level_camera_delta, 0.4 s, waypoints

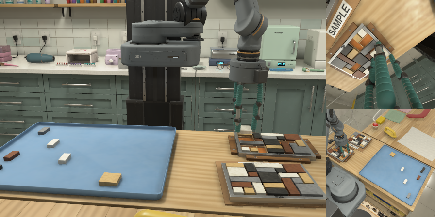R 242 342 925, -1 100 -1, -99 -1 11, 52. Base. Camera 406, 0 30 95, 100 0 0

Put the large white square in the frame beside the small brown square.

R512516505500500499491 B500500500
